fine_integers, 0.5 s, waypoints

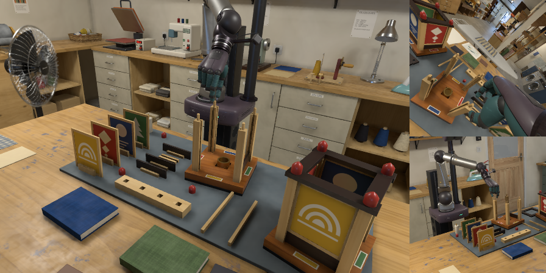R 458 233 236, 3 -2 -100, 99 14 3, 21, tips 16 22 124, 15 72 126, 7 44 73, -10 40 65, -21 39 58. Base. Camera 1188 608 493, -79 -44 -44, -50 86 5
45825,23280,23599,20388,23470,106,2076,1556,2204,12429,1541,7205,12569,663,4357,7255,-982,3991,6460,-2117,3876,5847,0,0,0

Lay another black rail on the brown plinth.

45941,23209,23906,20406,23469,94,2047,1569,2167,12429,1502,7250,12496,661,4386,7377,-981,3984,6615,-2117,3875,5973,-23,19,0
